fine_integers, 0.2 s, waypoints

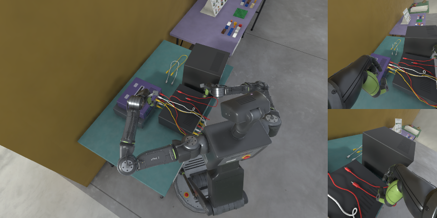R 463 -52 234, 15 27 -95, 87 -49 0, 11, tips 17 29 106, 17 65 108, 6 43 74, -10 40 66, -21 39 59. L 381 337 418, -1 -42 -91, -100 1 0, 11, tips 18 -29 106, 17 -65 107, 6 -43 74, -10 -40 66, -21 -39 60. Base. Camera -252 436 1391, 49 -13 -86, -26 -96 0
46330,-5214,23366,-25518,-14909,-3995,1063,1708,2850,10619,1738,6532,10809,618,4296,7414,-964,4005,6586,-2110,3859,5916,38078,33718,41789,19734,-19860,4305,1061,1776,-2873,10640,1748,-6525,10750,626,-4344,7421,-1004,-3992,6594,-2094,-3877,5987,0,0,0

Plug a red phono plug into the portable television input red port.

47435,-1254,20409,-26226,-14038,-3939,1091,1638,2827,10626,1705,6546,10802,612,4314,7356,-968,3996,6583,-2067,3869,5898,38097,33706,41815,19733,-19869,4312,1068,1770,-2879,10616,1765,-6540,10725,623,-4357,7445,-1016,-4028,6536,-2101,-3921,5961,19,-8,0
